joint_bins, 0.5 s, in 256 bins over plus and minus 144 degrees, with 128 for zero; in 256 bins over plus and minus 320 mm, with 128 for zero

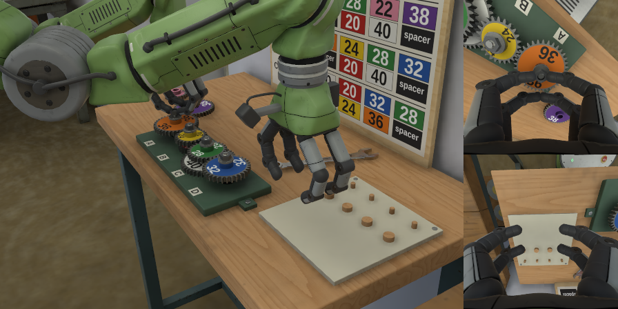R joints 29 -15 59 66 124 143 5, 431 -389 106, 0 0 -100, 0 100 0, 55, tips 19 -35 135, 18 35 135, -18 35 135, -18 -35 135. L joints -23 -5 27 90 122 146 87, 432 49 62, 0 0 -100, -54 84 0, 13, tips 19 14 130, 18 -14 130, -18 -6 130, -18 6 129. Torso joints 808. Base. Camera 92 -864 466, 39 79 -47, 88 -47 -7

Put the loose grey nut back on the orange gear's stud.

128 128 128 128 128 128 128 111 128 128 128 128 128 128 128 128 128 128 128 128 126 125 135 122 131 124 80 0 128 128 128 128 128 128 128 128 128 128 128 128 128 128 128 128
